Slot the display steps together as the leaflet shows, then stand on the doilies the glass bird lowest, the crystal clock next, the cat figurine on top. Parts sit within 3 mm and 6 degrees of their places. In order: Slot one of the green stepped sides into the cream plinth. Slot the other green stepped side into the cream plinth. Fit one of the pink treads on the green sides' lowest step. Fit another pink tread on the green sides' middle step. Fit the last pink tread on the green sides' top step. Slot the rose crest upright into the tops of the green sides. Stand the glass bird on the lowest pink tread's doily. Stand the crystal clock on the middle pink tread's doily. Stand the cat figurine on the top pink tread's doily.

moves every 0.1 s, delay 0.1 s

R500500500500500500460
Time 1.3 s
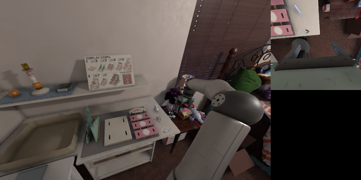C531 R596631383500600500596500528110e573549298

R492501499498500501460
R480502499496500502460
R464504499494500503466
R452505498493500503500
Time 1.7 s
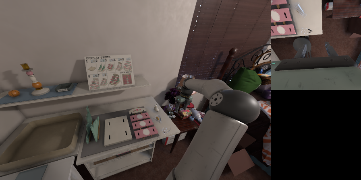C531 R587632382497600495596504527040e571549300

R444505498493499503500
R440504497493500503500
R440504497495500502500e485497507
R440504498e485497506
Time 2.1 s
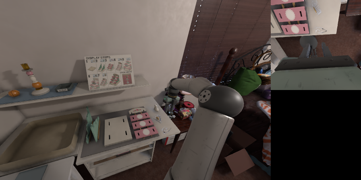C531 R562634381494599485596510527040e564548304

R441504498499500501500
R440504499499500500500
R440504499499500500500
R440504498
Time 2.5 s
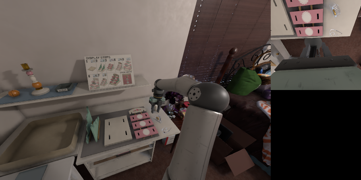C531 R535636381494598483596510527040e555546307

R440504498499500501500e484502512
R440504498e484505515
R441504499499500500500e482506516
R440504498e479507517
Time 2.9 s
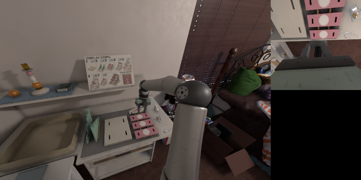C531 R508637380494598482596511527040e548548313

R440504498499500500500e478508518
R441504498e476510519
R440504499e474512520
R440504498499500500500
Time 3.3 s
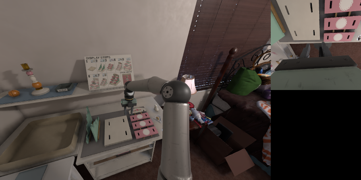C531 R482639379494598481596511527040e537553322

R440504498
R440505499
R441505498499500501500
R441505498
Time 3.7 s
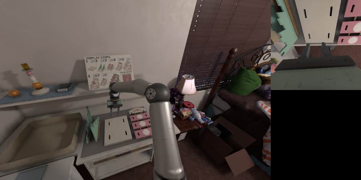C531 R455641378494598479596511527040e522560330

R441506498497500498500
R442508496494500495500e448540519
R450510496492499493500
R462509497491499492500
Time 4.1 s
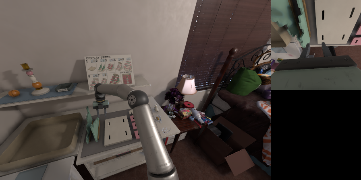C531 R431644377501596471596507527040e500576337

R468508497491500492500
R475510496492500494500
R484513494495500496500
R493511496497500497500
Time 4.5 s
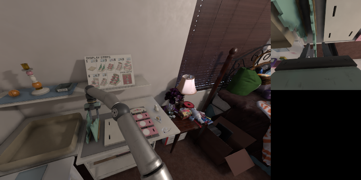C531 R420649375510591460596501526040e481596337

R498505499
hold
hold
hold
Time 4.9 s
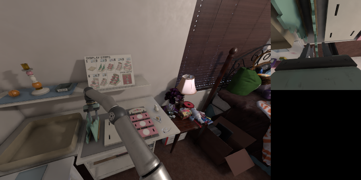C531 R419650375511590459596500526040e479598337

hold
R501510497
R502521493
R502527490
R502528490
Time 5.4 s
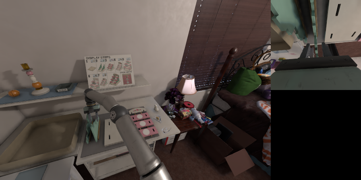C531 R420656373512591459596500526040e482596338

R502525491
R502520493
R502511496
hold
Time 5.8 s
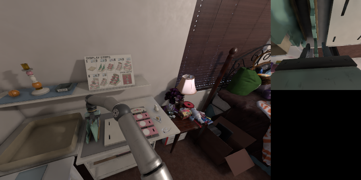C531 R421666369511591459596500527040e485595339

hold
hold
R499500500500500500460
hold
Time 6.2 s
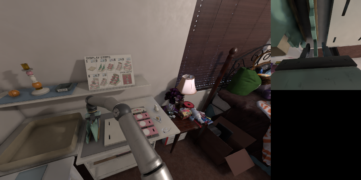C531 R421666369511591459596500526020e484595339

hold
hold
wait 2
R500489500
R500477500
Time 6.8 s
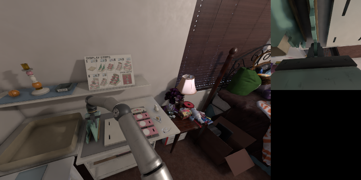C531 R421665369511590459596500526009e485594339

R501469501501499501500
R502469502501496503500e507487498
R506476504502488507500
R511485508503480511500
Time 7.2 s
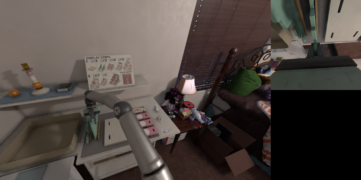C531 R422653370510592462594505535009e488588338

R521493512504474512500
R529498515505471512500
R534500517506471512500
R536500517507471512500
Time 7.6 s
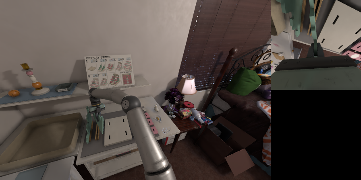C531 R433651376506596472569516571009e501579339

R537500517507470511500e542484503
R536501517507469509500e541489503
R536501518507469508500e538490501
R536501517507469508500
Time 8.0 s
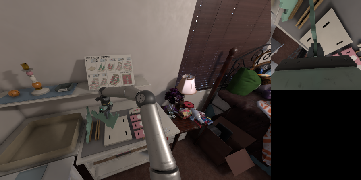C531 R450652384502599485527514595009e519573340

R536500517508469507500
R534501517508469505500
R531501515508469503500
R526501513509469502500
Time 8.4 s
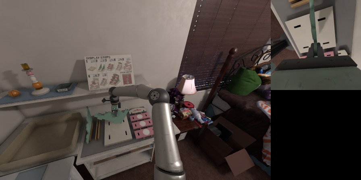C531 R465653391498600497479503598009e534570338

R520501510509469500500
R515503509509469498500e518499497
R510503507510469497500e514500498
R507503505510470495500e510498497
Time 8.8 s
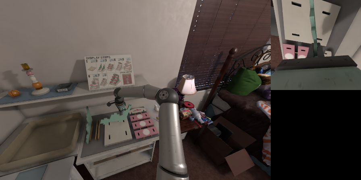C531 R472654395498599510436491576009e542569337

R504503503510470494500
R503503504510469494500
R504503504510469495500
R503502503510470495500
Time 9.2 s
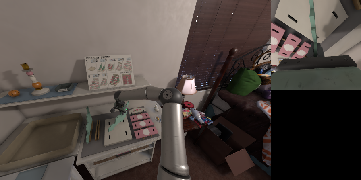C531 R473655397499597525408489537009e545567335

R503502503510470494500
R502502503509470494500e513501497
R502503503509472495500
R502504503508475496500
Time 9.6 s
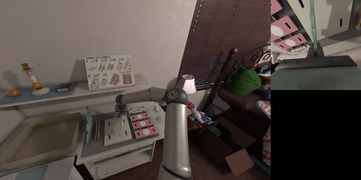C531 R475656398493592537400496491009e550566333

R501508501506483497500
R501513501503492499500
R500509500501497500500
hold
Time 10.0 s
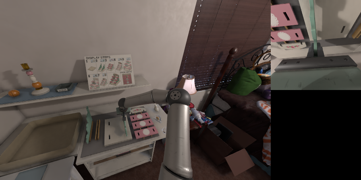C531 R475660398488590541403499474009e552567333

hold
R500500500
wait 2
R500500500
R500501500500500499500
R500503500
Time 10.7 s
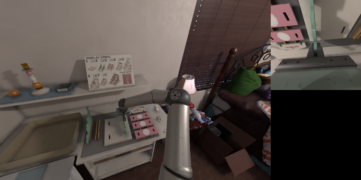C531 R475661398489590541403500474009e552567334

R500504500
R500505500
R500505500e502505504
R500505500
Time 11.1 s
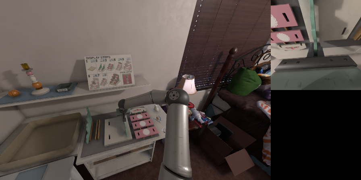C531 R475663399489590541403500474009e552569335

R500506500
R500506500
R500507500
R500507500
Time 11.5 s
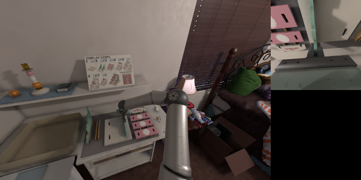C531 R475665399489591541403500474009e551570336

R500507500
R500507500
hold
hold
R500503500500500500531
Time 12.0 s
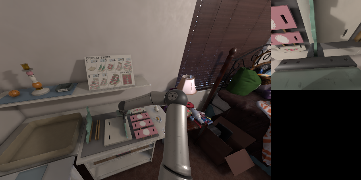C531 R475666399489590541403500474009e551571337

R500501500
R500500500
hold
hold
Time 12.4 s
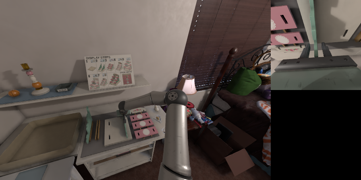C531 R475666399489591541403500474040e551570336

hold
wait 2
R503493491
R504485482
R501478473498500500500
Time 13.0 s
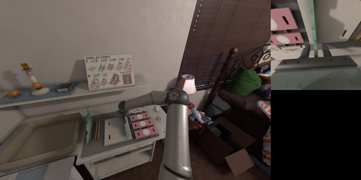C531 R476663395489590541403500474040e552567333

R494477468496499500500e504483483
R479481466494499500500e495490493
R462486467492500500500e481499504
R449492477492500499500e468506514
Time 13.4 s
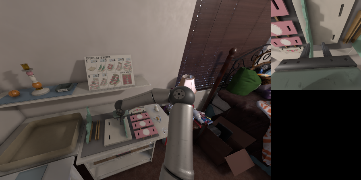C531 R466654380489594534404498473040e549562329

R445496486494500499500e459512519
R442498491495500499500e455515519
R442498492496499499500e453517516
R442499493497499499500e452518513
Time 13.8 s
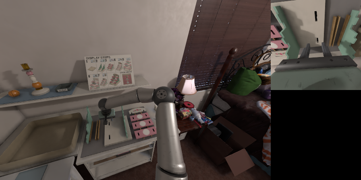C531 R441653375490596526404497473040e530568337

R442499493497500499500e450520510
R442499494496500499500e448522507
R444500496496500499500e447525504
R448505501495500497500
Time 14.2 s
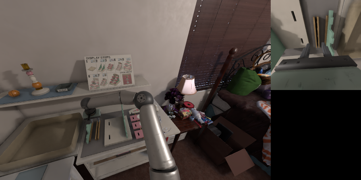C531 R416653373492598520404498473040e507578341

R455511506495500496500
R470514509496500498500
R485512510498500499500
R495507508
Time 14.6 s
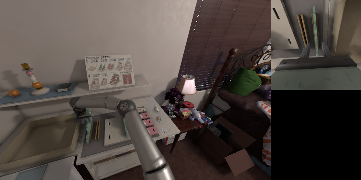C531 R402658376497599513404500473040e489590340

hold
hold
hold
hold
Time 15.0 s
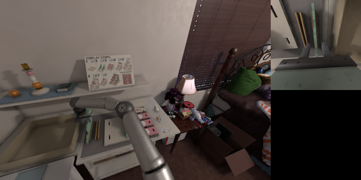C531 R402658377497599513404500473040e489591340

R499507506
R497514512
R495520516
R495520517500501501500
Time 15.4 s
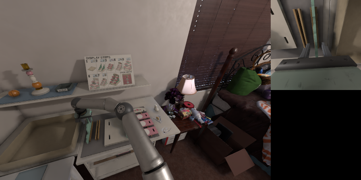C531 R400664381497599513404500473040e486595341

R496519515
R497514511
R498507506
hold
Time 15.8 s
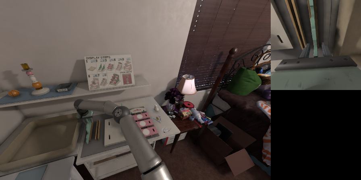C531 R399670386496599513403500474040e483601341

hold
hold
R500500500500500500460
hold
hold
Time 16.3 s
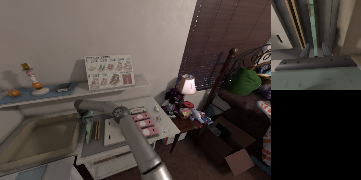C531 R399670386496599513403500474013e483601341

hold
hold
hold
R500490500
R500479500
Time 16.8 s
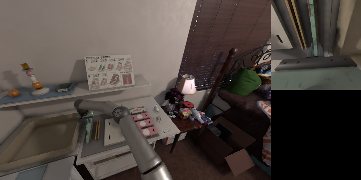C531 R399668386496599513403500474009e483600341

R501471500e502490497
R504469500e505488498
R516472500e517481503
R529478500e532476507
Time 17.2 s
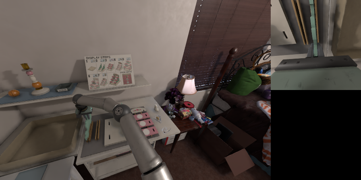C531 R402656386496599513403500474009e487594341

R543488502e545475511
R552497502e553477511
R556503503e554480508
R554507502e551484505
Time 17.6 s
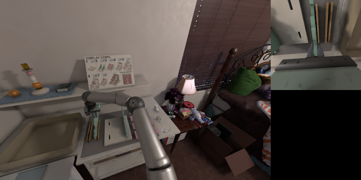C531 R423654387496599514403500474009e509584344

R549513502
R541518501
R525520501
R510518500
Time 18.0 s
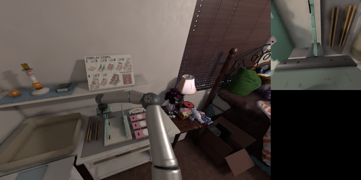C531 R441661387496599513403499474009e524581346

R502511500
hold
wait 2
R500500500
R500502500
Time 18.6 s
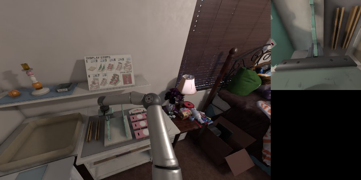C531 R441664387496599513403500474009e524582346

R500504500
R500505500
R500505500
R500505500
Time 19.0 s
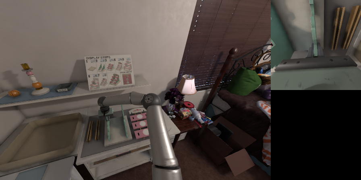C531 R441666387496599513403500474009e524582346

R500505500
R500506500
R500507500
R500507500
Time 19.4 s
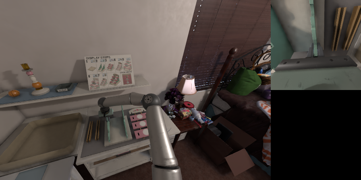C531 R441668387496599513403500474009e524583347

R500507500
R500507500e500506503
R500506500
R500505500500500500500
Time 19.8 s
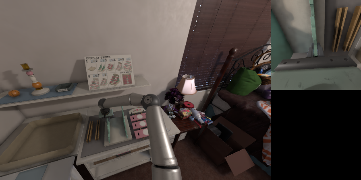C531 R441669387496599513403500474009e524584348

hold
hold
R500503500500500500531
R500501500
hold
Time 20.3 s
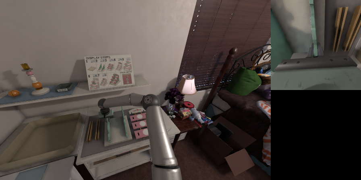C531 R441669387497599514403500474026e524584347

hold
R500499501
hold
hold
